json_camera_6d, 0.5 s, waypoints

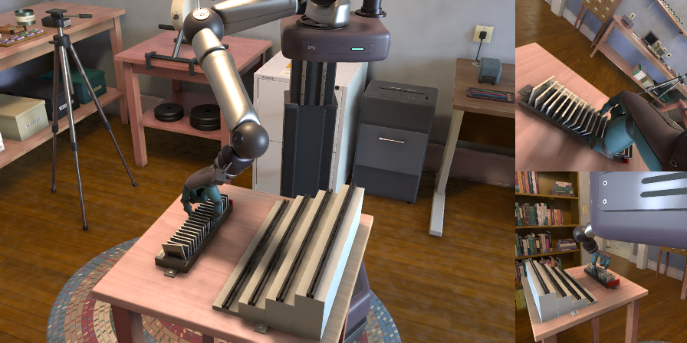R -129 100 1140, -2 86 51, -94 -19 29, 29, tips 15 17 124, 15 77 125, 7 44 65, -10 42 58, -21 40 53. Base. Camera 720, 2 -86 -51
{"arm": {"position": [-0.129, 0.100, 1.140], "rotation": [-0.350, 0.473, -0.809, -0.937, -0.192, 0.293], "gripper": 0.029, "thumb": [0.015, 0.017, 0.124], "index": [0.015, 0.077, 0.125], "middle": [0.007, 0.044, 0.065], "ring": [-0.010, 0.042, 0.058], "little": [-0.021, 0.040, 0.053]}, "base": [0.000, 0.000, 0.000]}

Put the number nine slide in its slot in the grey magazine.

{"arm": {"position": [-0.122, 0.073, 1.122], "rotation": [-0.350, 0.473, -0.809, -0.937, -0.191, 0.293], "gripper": 0.033, "thumb": [0.015, 0.013, 0.124], "index": [0.015, 0.080, 0.126], "middle": [0.007, 0.044, 0.065], "ring": [-0.010, 0.043, 0.058], "little": [-0.021, 0.040, 0.053]}, "base": [0.000, 0.000, 0.000]}
